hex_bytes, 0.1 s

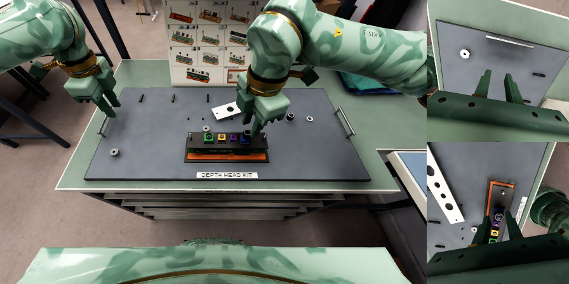R 93 323 248, 0 100 -1, 39 -1 -92, 31. L -283 343 326, -1 100 0, 2 0 100, 29. Base. Head 0 58. Camera 452, 0 85 53, 100 0 0

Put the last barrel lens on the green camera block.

8B27F780A801804651AC487D7FF801810800802BCF800800800800800
